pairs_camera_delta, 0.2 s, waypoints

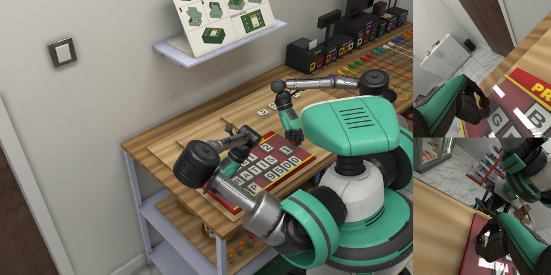R 336 14 1589, 4 79 62, 46 53 -71, 11, tips 13 28 124, 16 64 125, 7 44 68, -9 40 61, -21 40 55. L 44 175 1408, 4 79 61, 89 -31 34, 11, tips 16 -29 124, 16 -65 125, 7 -44 68, -10 -40 61, -21 -40 55. Base. Camera 1898, -5 -79 -62

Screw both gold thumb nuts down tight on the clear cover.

R: position x=+0 y=-1 z=-1 rotation rx=+1.2 ry=+19.6 rz=+15.4 grip=-11 thumb thumb_x=+5 thumb_y=+17 thumb_z=-5 index index_x=+2 index_y=-13 index_z=-4 middle middle_x=+0 middle_y=+0 middle_z=-2 ring ring_x=-1 ring_y=+1 ring_z=-3 little little_x=+0 little_y=+1 little_z=-1 | L: position x=-1 y=+1 z=+0 rotation rx=+1.0 ry=+20.5 rz=+15.5 grip=-11 thumb thumb_x=+0 thumb_y=-11 thumb_z=-2 index index_x=+1 index_y=+10 index_z=-3 middle middle_x=+0 middle_y=+0 middle_z=-2 ring ring_x=+0 ring_y=-1 ring_z=-3 little little_x=+0 little_y=+0 little_z=-1 | base forward=+0 left=+0 turn_left=+0.0
